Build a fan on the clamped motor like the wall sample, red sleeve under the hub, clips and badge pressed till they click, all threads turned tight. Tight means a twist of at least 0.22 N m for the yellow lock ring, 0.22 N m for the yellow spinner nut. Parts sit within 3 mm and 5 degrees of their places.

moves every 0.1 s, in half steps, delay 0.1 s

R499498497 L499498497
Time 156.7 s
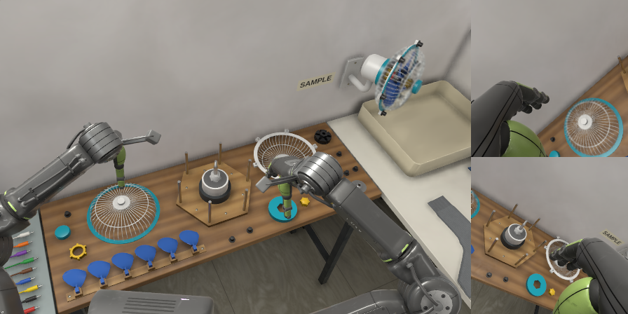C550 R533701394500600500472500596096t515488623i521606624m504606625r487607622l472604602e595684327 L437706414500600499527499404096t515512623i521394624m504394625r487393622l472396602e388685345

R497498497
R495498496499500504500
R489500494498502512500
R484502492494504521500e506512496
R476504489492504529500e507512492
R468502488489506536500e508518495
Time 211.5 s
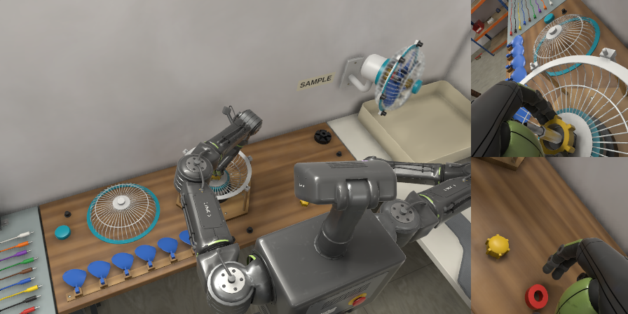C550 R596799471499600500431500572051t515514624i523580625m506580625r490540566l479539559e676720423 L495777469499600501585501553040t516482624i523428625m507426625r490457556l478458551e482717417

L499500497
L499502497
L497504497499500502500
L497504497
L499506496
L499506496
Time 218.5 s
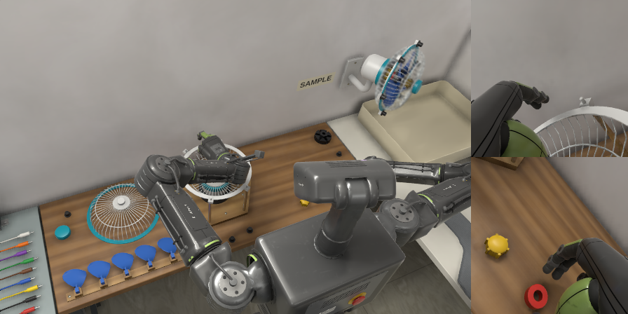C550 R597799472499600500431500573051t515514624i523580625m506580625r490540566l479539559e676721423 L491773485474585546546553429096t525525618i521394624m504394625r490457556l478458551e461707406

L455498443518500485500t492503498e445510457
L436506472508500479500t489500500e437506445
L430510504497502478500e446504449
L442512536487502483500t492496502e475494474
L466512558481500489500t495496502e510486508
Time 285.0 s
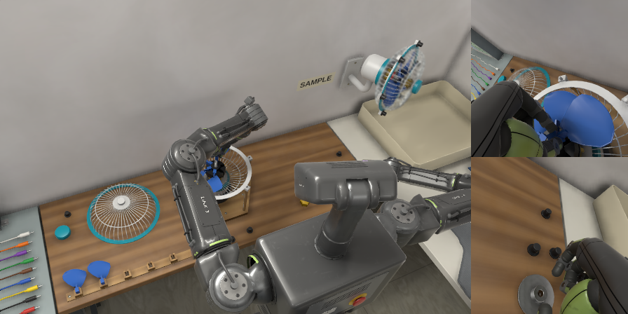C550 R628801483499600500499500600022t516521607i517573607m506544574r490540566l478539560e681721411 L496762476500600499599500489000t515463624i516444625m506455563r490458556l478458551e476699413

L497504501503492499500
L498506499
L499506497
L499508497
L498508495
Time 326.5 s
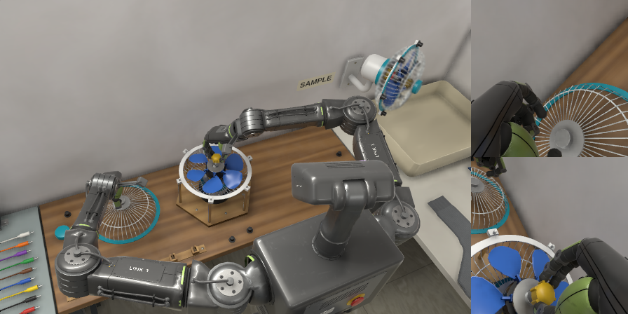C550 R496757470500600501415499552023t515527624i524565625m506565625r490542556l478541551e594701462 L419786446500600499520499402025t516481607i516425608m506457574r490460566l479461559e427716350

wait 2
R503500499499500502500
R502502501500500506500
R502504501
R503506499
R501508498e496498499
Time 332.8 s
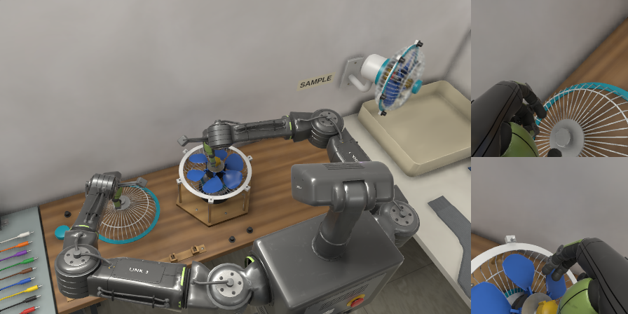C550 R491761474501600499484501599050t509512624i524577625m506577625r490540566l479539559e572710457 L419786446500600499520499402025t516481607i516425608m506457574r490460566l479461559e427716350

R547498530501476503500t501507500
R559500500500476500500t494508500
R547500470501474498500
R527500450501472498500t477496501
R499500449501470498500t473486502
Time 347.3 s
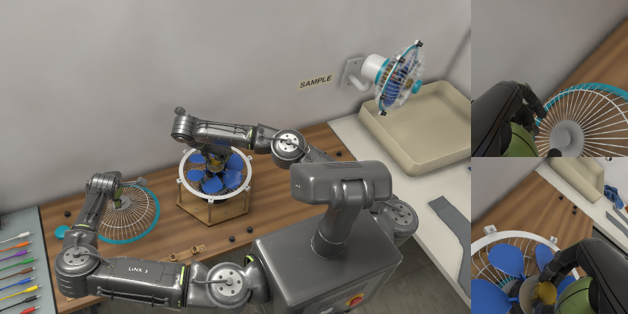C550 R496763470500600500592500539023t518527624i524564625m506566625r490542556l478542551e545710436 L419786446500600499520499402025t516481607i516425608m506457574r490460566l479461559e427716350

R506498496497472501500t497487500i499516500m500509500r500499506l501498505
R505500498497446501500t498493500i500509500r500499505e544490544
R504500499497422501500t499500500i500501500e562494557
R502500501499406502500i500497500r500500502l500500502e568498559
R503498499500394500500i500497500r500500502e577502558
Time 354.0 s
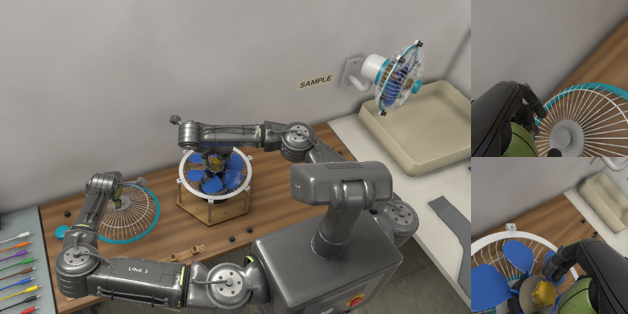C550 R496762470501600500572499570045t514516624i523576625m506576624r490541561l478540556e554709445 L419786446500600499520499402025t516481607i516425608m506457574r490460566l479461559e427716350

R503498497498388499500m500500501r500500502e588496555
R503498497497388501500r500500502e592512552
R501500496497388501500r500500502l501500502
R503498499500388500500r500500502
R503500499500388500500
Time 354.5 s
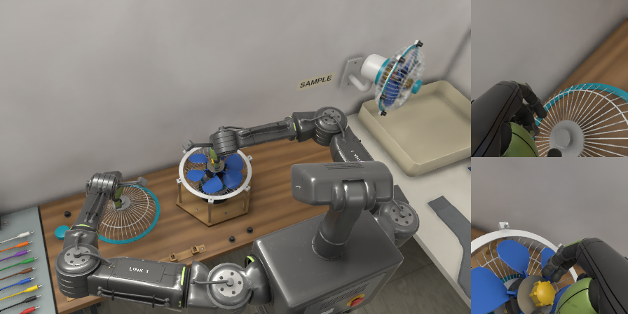C550 R496762470501600500490500600044t515517624i523576625m506576625r490541564l478540558e577708459 L419786446500600499520499402025t516481607i516425608m506457574r490460566l479461559e427716350

R503498499498390499500l500499501
R503498499497400501500
R503498499499410502500e538518507
R503498499499418502500
R503498499498418499500
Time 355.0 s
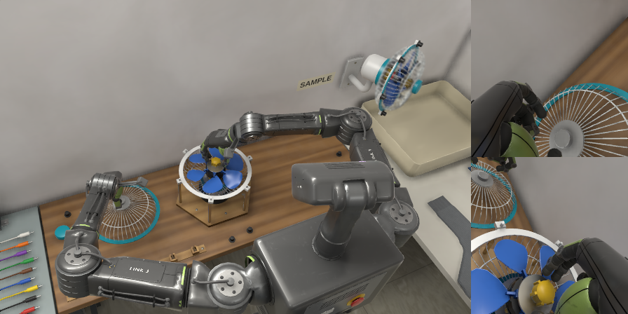C550 R496762470500600501408500540044t515517624i523576625m506576625r490541566l478539560e595713464 L419786447500600499520499402025t516481607i516425608m506457574r490460566l479461559e427716350

R502498501498420499500
R502498501500416500500
R503500499500410500500
R503498497500420500500
R501498496499456502500
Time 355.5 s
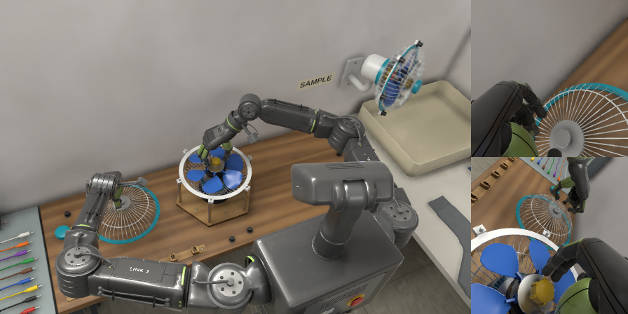C550 R496762471500600501404500472044t515517624i523576625m506576625r490541566l478539560e590722463 L419786446500600499520499402025t516481607i516425608m506457574r490460566l479461559e427716350

hold
R505498498502498501500
hold
hold
R502496501500506500500t500505501i500496501m500495500
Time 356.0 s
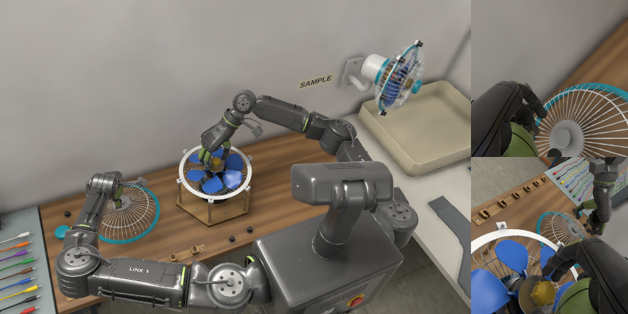C550 R496762470499600501416500446044t515517624i523576625m506576625r490541566l478539560e586723462 L419786446500600499520499402025t516481607i516425608m506457574r490460566l479461559e427716350

R502496501500510500500
R502498501500508500500i500496500m500495500
R503500499500504500500t500505500i500493500m500495500
Rt500505500i500493500m500495500
R503500499500504500500t500505500m500495500
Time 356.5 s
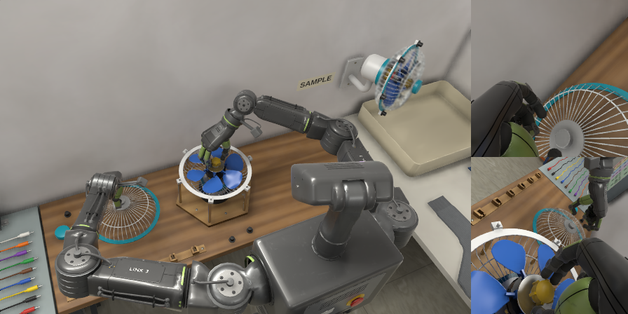C550 R496762471500600500413500451034t515522625i523571626m506570626r490541566l478539560e586723462 L419786446500600499520499402025t516481607i516425608m506457574r490460566l479461559e427716350

R503500499500522500500t500500499i500499500m500495500
R504500499500546500500t500500499i500500499m500495500
R504498499502568501500m500497500
R504498499502580501500t501515497i499490498m500494497r500500499l501500499
R504498499501582503500t503528492i498483496m499488494r500500497l501500497
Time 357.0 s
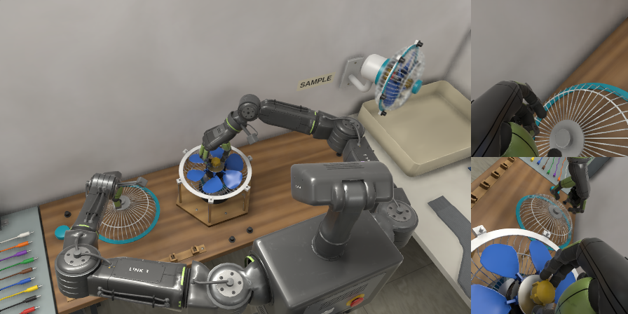C550 R496762470500600501402500480030t515522624i524569626m506565626r490541566l478539560e593721464 L419786446500600499520499402025t516481607i516425608m506457574r490460566l479461559e427716350

R504498499499582502500t504537486i497479493m499483491e506486502
R504498499500586500500r500500497
R503498503500592500500t502531488i497481493m499482492r500500497l501501497
R502496505502596501500i498485495
R505496504502596501500r500500497
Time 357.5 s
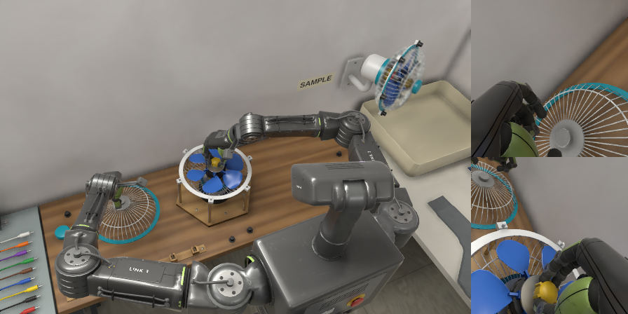C550 R496763470500600500412500547018t517530623i523562625m506563624r490540562l479539557e593716464 L419786446500600499520499402025t516481607i516425608m506457574r490460566l479461559e427716350

R505496504500596500500r500501497l500500498
R506498502500596500500t500528489i498487495m500485493l500500498e420488475
R506498502501596498500t500529488r500501497l500500498e418478468
R506496502501596498500t500531487i498486495m500484492l500501498
R506496500501594498500r500501498
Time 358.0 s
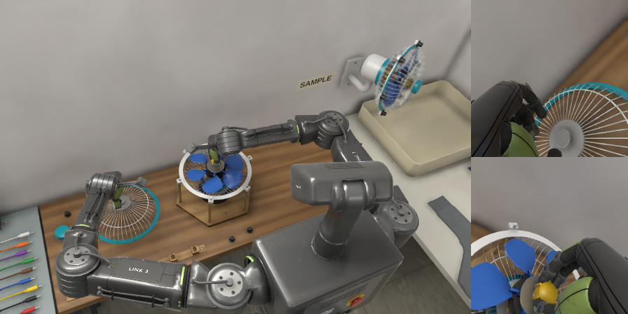C550 R496763470500600500488500599018t517529624i523561625m505563625r490541558l479540553e575713459 L419786446500600499520499402025t516481607i516425608m506457574r490460566l479461559e427716350

R506496500502594501500i498487495
R507498498500596500500e417504447
R507498498500596500500r499501499l500501499e418490438
R505496498500578500500e432486441
R506496496500550500500e454486456
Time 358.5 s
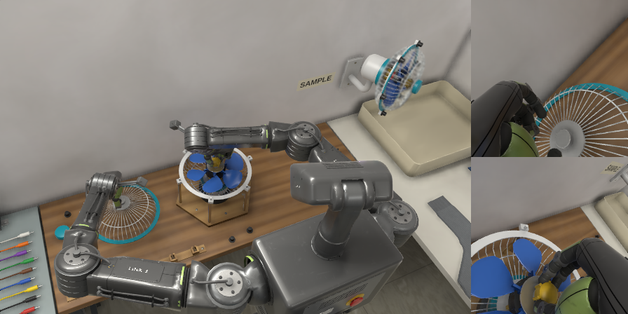C550 R496763471500600500562500578018t516529624i524561625m505563625r490542556l479541551e555713446 L419786447500600499520499402025t516481607i516425608m506457574r490460566l479461559e427716350

R506496496500526500500
hold
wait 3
Rt500531487
hold
hold
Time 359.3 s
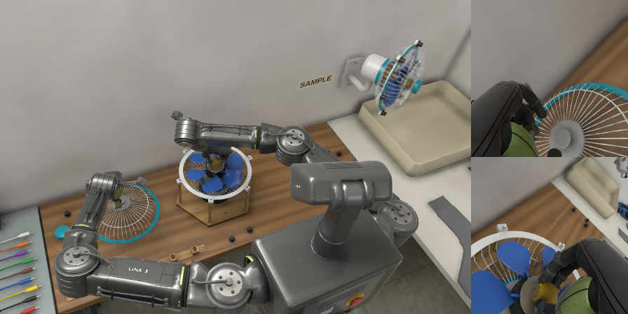C550 R496763471500600501585500553018t515529624i524561625m505563625r490543556l478542551e549711441 L419786447500600499520499402025t516481607i516425608m506457574r490460566l479461559e427716350

hold
hold
hold
hold
hold
hold
hold
hold
hold
hold
Rt499531487
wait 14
Rt498531487m501483491
hold
Rt498525491i498490497m500486494
Rt500510498i499497499m499494498
R506494496t502499500i500501500m499500500
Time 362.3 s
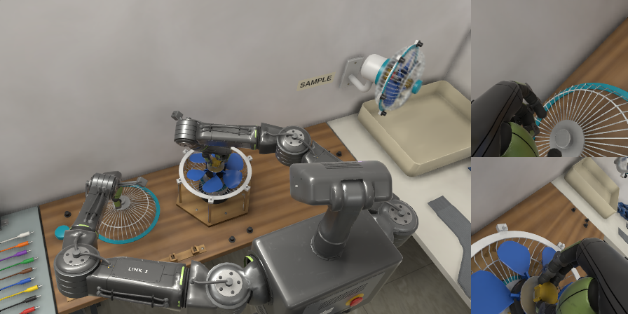C550 R496763471500600501585500553018t513529624i524560625m507564625r490543556l478542551e549711441 L419786447500600499520499402025t516481607i516425608m506457574r490460566l479461559e427716350

Rt502497500i500504500m499502500
Rt501496500i500506500m499504500
R504496495t500489500i500515501m499513500r500499502l500499501
R504498495498496499500t499488500i500517500m500511500r500498506l501498505
R501498496498474499500i499512500r500499505l500498504
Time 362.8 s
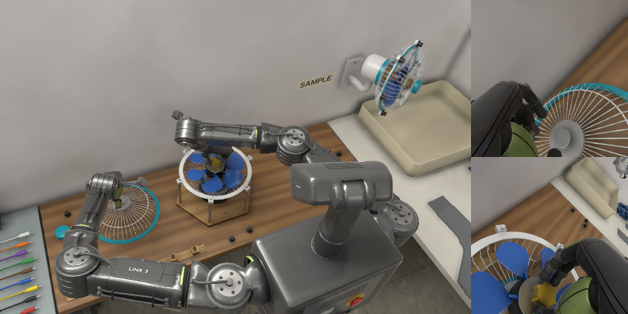C550 R496762470500600500584500554036t515521624i524571625m506572625r490542556l478541551e549711441 L419786446500600499520499402025t516481607i516425608m506457574r490460566l479461559e427716350

R501500498499448502500t500498500i499503500r500499507l501499506
R504498499499420502500t500502500i500498500
R504498499498398499500r500499505l501500504
R504498499498390499500r500500502
R503498497500388500500
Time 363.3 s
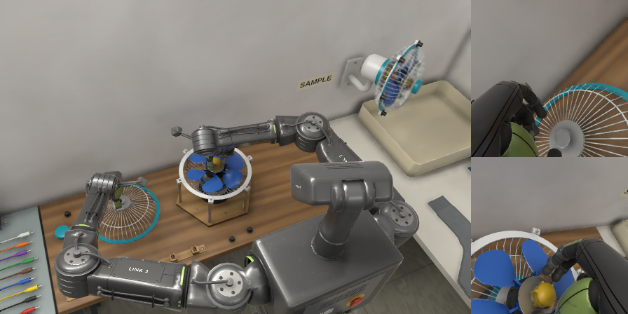C550 R496763471501600500533500594045t515517624i524576625m506577625r490540565l479539559e562707451 L419786447500600499520499402025t516481607i516425608m506457574r490460566l479461559e427716350

R501498496500388500500
R501498496498388499500
R503498499498390499500e587512530
R503498499499392502500
R503498499499402502500
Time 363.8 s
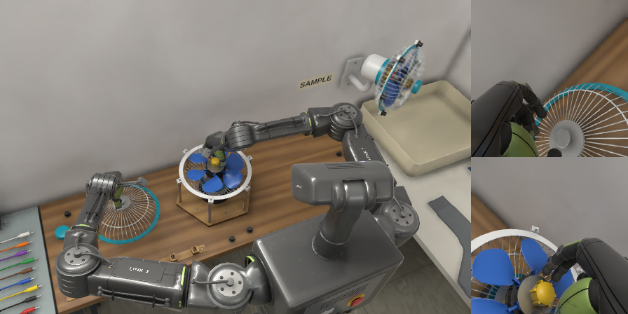C550 R496762470501600501436500577044t515517624i524576625m506577625r490540566l479540559e586707462 L419786446500600499520499402025t516481607i516425608m506457574r490460566l479461559e427716350

R503498499497414501500
R502498501498418499500r500500501
R502498501500418500500
R502500501500418500500
R502500501500418500500
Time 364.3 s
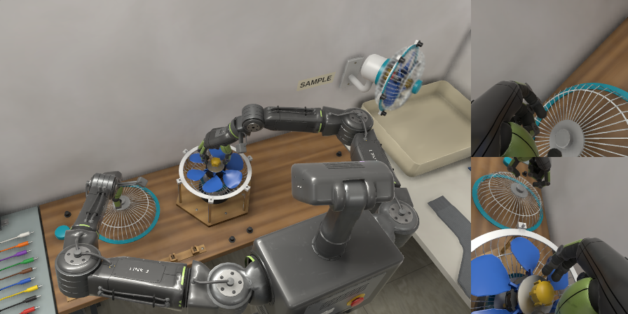C550 R496762470501600501401500515044t515517624i524576625m506577625r490540566l479540559e596714464 L419786446500600499520499402025t516481607i516425608m506457574r490460566l479461559e427716350

R503498499500412500500
R503498497499412502500
R501498496499444502500
R503498497
hold
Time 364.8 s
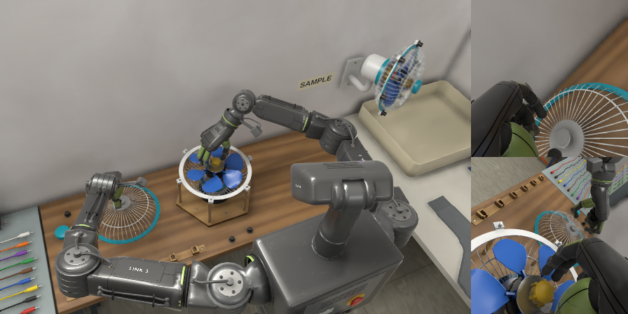C550 R496762471499600500415499447044t515517624i524576625m506577625r490540566l479540559e586722462 L419786446500600499520499402025t516481607i516425608m506457574r490460566l479461559e427716350

R504498499500500500500
hold
hold
hold
hold
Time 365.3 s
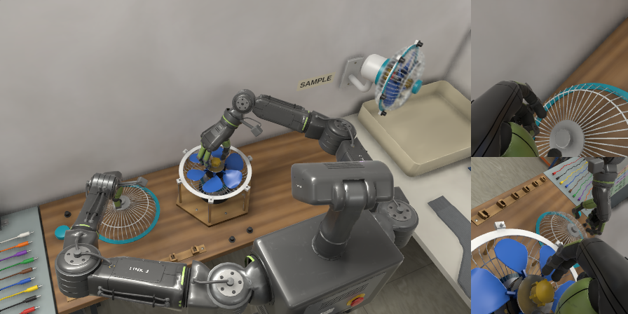C550 R496762471499600500416499446044t515517624i524576625m506577625r490540566l479540559e585722462 L419786446500600499520499402025t516481607i516425608m506457574r490460566l479461559e427716350

R505496498502506501500t500505500i500496500m500495500
R505496498502510501500
R503498499500508500500i500496500
R503500499t500504500i500496500m500495500
R503500499i500496500
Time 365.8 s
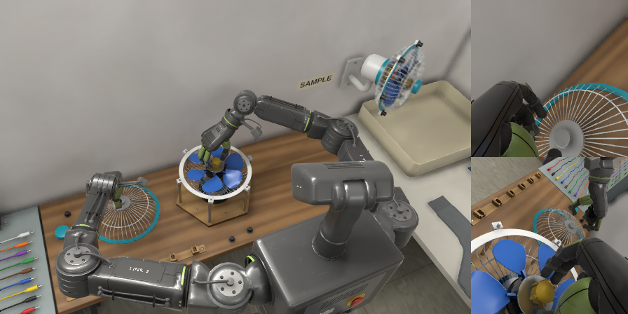C550 R496762470500600500413500451035t515522624i524572625m506572625r490540566l479540559e587722462 L419786446500600499520499402025t516481607i516425608m506457574r490460566l479461559e427716350

R503500499500504500500t500503500i500496500m500496500
R503498499500522500500t500504500i500496500m500495500
R504498499502546501500t500499500i500496500
R504498499502566501500t501500500i500501500m501500500
R504498499499576502500t501512497i499495499m500495498r500500498l500500499e538464505
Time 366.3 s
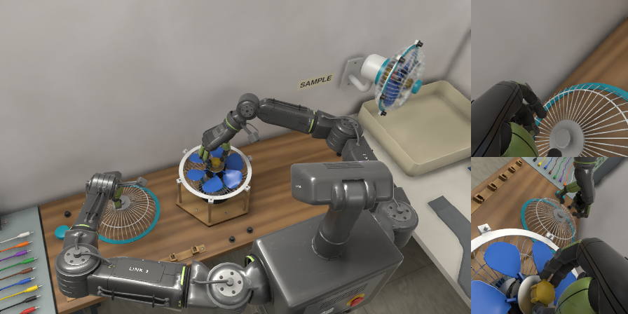C550 R496762470500600501404500472028t515524624i524568625m506567626r490540566l479540559e590722463 L419786446500600499520499402025t516481607i516425608m506457574r490460566l479461559e427716350

R504498499499580502500t502526492i498489497m500488495r500500497l500500497
R503496499500582500500t504534487i498484495m499483493e504466499
R499496496500584500500t505529488m499488494r500500497
R499496496502588501500t506529488i498484495m499487495r500500497l501501498
R497496497501590503500t506530488i497484495l501501498
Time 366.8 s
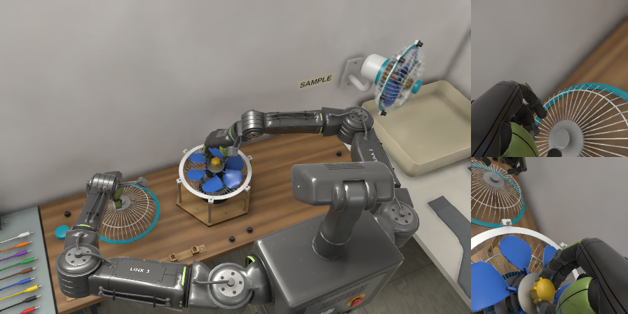C550 R497763471501600500411500546017t513531623i524565625m506562623r490540563l479540556e596713464 L419786447500600499520499402025t516481607i516425608m506457574r490460566l479461559e427716350

R499496497501592503500m500487495r500500497l501501498
R499496497500594500500t508531487l500500498
R498496499500594500500m500487494r500501497l500500498e415492476
R498496499500596500500
R498496499500596500500t511531487r500501497l500501498
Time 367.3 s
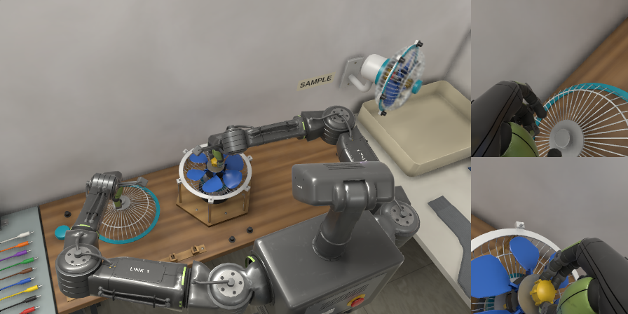C550 R497763470500600500475500597016t509531623i523563625m506561624r490541559l479541553e581709460 L419786446500600499520499402025t516481607i516425608m506457574r490460566l479461559e427716350

R500496500500596500500e415504459
R500496500500596500500
R500496500501598498500t514531487r500501499
R500496500500598500500
R500496500500584500500t518531487m499485493l500500499e430506441
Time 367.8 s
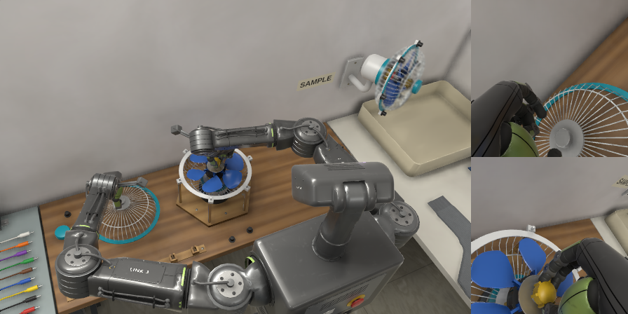C550 R496763470500600500551500586015t505531622i523561624m506562624r490542557l478541551e560712450 L419786446500600499520499402025t516481607i516425608m506457574r490460566l479461559e427716350

R503494499500552500500t521531487r500501499
R503494499500524500500
R503498499500498500500t523531486m499483492
Rt524531486
hold
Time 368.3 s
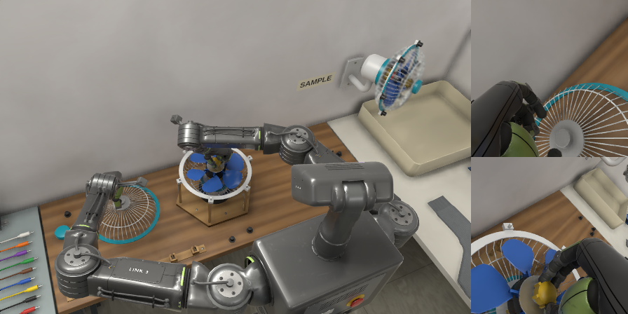C550 R496763470500600502578499563014t504532622i524561624m506562624r490543556l478541550e552713443 L419786446500600499520499402025t516481607i516425608m506457574r490460566l479461559e427716350

Rt524532486
hold
Rt521528489i498489496m499486494 Lt500497500i500504500
Rt510512498i499495499m500494498 L503508499t500495500i500505500
R502496501t500499500i500501500m500501500 L503520499
Rt500497500i500503500m500503500 L503528499i501505500
R503496499t501496500i500505500m500505500 L502530501i501505500
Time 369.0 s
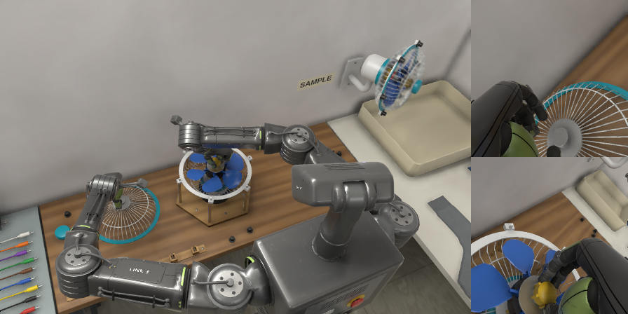C550 R496763470500600502578499563016t503531622i524561625m506563625r490543556l478541550e552712443 L419788446500600499520499402019t516477607i517429608m506457574r490460566l479461559e427717350

Rt507486501i500515500m500513500r500499504l500499503 L503526499t501498500i501505500
R503492497t513484502i500517500 L503518497t501497500i500505500
R503476497t516485502i500510500m500507500r500498507l501498506 L503508499t501497500i500505500
R506458496t510495501i500502500r500499504l501499503e496468492 Lt500496500i500505500
R522456499498494499500t503501501i500498501e520458509 Lt500499500i500501500
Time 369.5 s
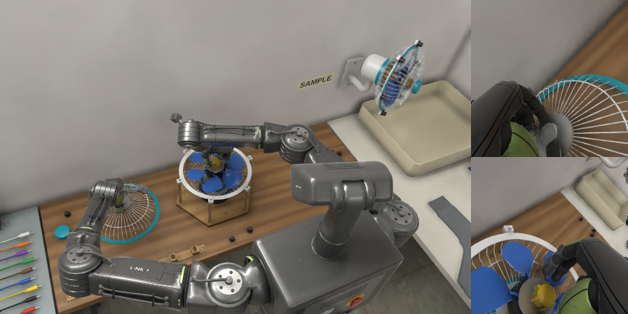C550 R496762471500600502578499562044t510517623i524577625m506576625r490542559l478540553e552711443 L419794446500600499520499402013t517474607i518435608m506457574r490460566l479461559e427719352

R543464505500484500500t499504501r500500502l500500502e547466534 Lt500498498i501503498m500500499r500500499
R569484514499474502500e581476557 Lt500494497i501506496m500500497r500500497l500500498
R589502518497466501500t499502500r500500502e607460558 Lt501491496i502510495l501500497
R604518519498462499500r500500502l500500502e615452548 L504496499m500500497r500500497
R615528518498460499500e625464541 Lt501491496i502511495m500500497r500500497l501499497
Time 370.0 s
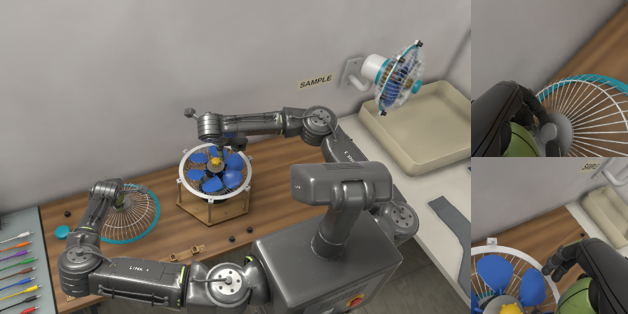C550 R509755473499600501566500575044t515517625i524576626m506576625r490541564l478539558e569701454 L419795447500600499520499402010t517472606i518437608m506457572r490460564l479461558e427719352

R619536518498460499500e634486536 Lm500500497
R621540518498460499500r500499501l501500501 Lm500500497r500500497l500500498
R618540520498462499500 Lm500500497r500499497l500500498
R618542520498464499500
R618544521500464500500 L503488499m500500497r500499497l500499498
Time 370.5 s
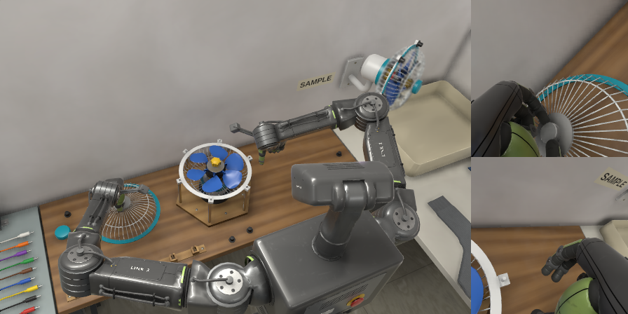C550 R540765479499600500535500594044t515517624i524576626m506576625r490540566l479539560e606698462 L419795446500600499520499402010t518471607i518437608m506457568r490460560l479460554e427719352

R618546521500466500500 L503472499
R618546520500466500500 L509444499502500501500
R620546520500468500500 L517414500i502512494m500499498r500499499l500499499
R622546521500468500500 L529390502e500462487
R622546523500468500500 L540380502e502456494
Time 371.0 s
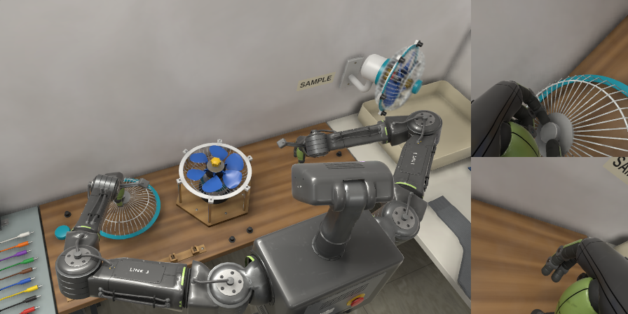C550 R571777485499600500503500600043t515517624i524576626m506576625r490540566l479539560e645708454 L421784447500600500520500402010t518471607i518437608m506456564r490459557l478459552e427716349

R620548522500470500500 L552382504m500499499r499499499
R617548523500472500500 L560390509
R617548523501472498500 L573402516
R615546523501472498500 L585418523
R604542519500476500500 L601436532e517456553
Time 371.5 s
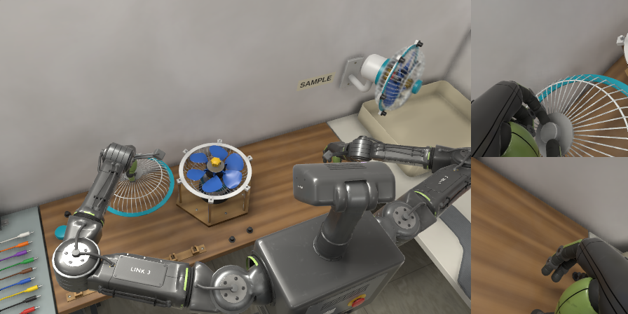C550 R602791492499600499475501597043t515517624i524576626m506576625r490540566l479539560e671718431 L435755449500600500520500402010t518471607i518437608m506455563r490458556l478458551e428706350

R578532513500482500500 L610456538e523456566
R546520508502488501500 L613474541e528464574
R518506502 L614484544e533470578
R503498499 L615492542e541472581
R499496497501500498500 L616500538e547476583
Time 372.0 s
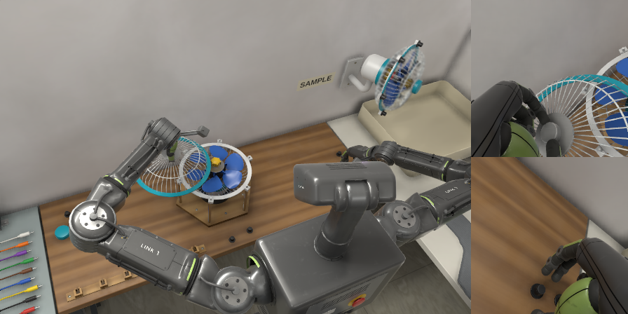C550 R620799496499600499462500592043t515517624i524576626m506576625r490540566l479539560e677721421 L464744460500600499520499402010t518471607i518437608m506455563r490458556l478458551e434696367

R499496497 L614514533e548486579
L607532528e549496575
L580544519
L548544509
L521532501
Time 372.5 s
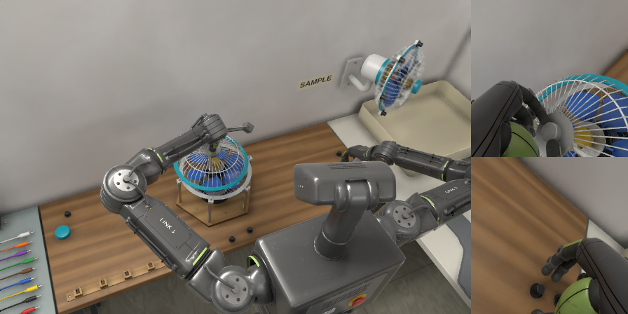C550 R620799496499600500462500592043t515517624i524576626m506576625r490540566l479539560e677721421 L491749469499600499520499402010t518471607i518437608m506455563r490458556l478458551e447693388

L505514498
hold
hold
Lt499492496r500499500l500500499
hold
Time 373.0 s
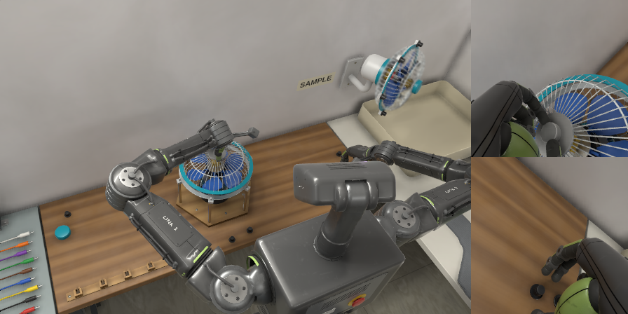C550 R620798496499600500462500592043t515517624i524576626m506576625r490540566l479539560e677721421 L496755470499600500520500402010t518471607i518437608m506455563r490458556l478458551e448695390

hold
R495498496 L497496497
R494498494 L495496496
hold
hold
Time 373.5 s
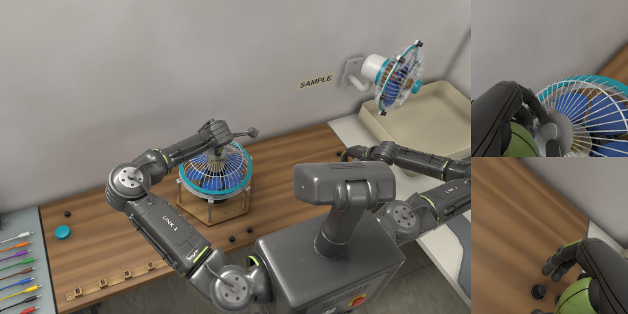C550 R619799495499600500462500592043t515517624i524576626m506576625r490540566l479539560e677721421 L495755470500600500520500402010t517471607i518437608m506455563r490457556l478458551e448695390

hold
L499498497499500497500
L497500497499500496500
L495504496500500494500
L497506497
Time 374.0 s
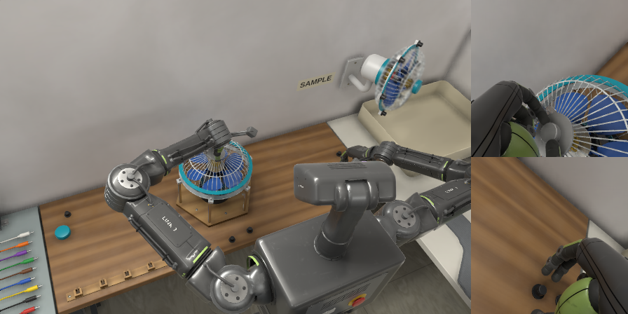C550 R620799495499600500462500592043t515517624i524576626m506576625r490540566l479539560e677721421 L495755470502600499520499402010t517471607i518437608m506455563r490457556l478458551e447696389

L499508497
L501508498
L501508496
L499508496
L497508497
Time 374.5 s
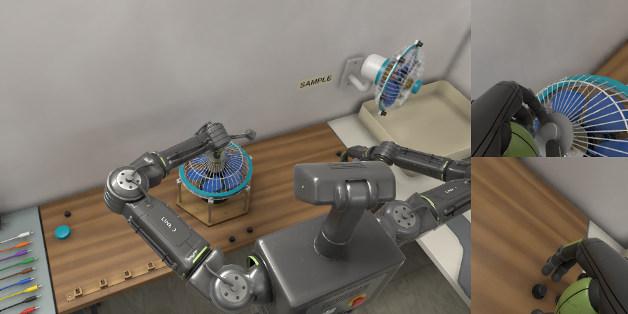C550 R620799495499600500462500592043t515517624i524576626m506576625r490540566l479539560e677721421 L495758470503600499520499402010t517471607i518437608m506455563r490457556l478458551e446698389

L499508497
L499508497
L499508497
L499506497
hold
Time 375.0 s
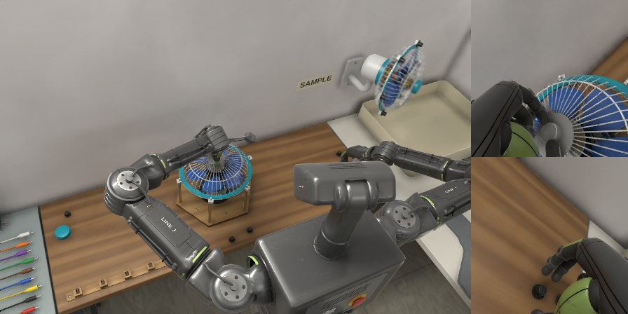C550 R620799495499600500462500592043t515517624i524576626m506576625r490540566l479539560e677721421 L495761470503600499520499402010t517471607i518437608m506455563r490457556l478458551e446699390

hold
Rt500505500i500494500m500496501 Lt499496498i501507497
R498500499 L499498497t500501500i500501500
R498504506t500505500i500494500m500496500 Lt500502500i500498500
R498508510t500504500i500496500m501495500 Lt500505500i500496500
R497514508m500498500 L499496497t499508500i499491499m500501503r500501502l500501501
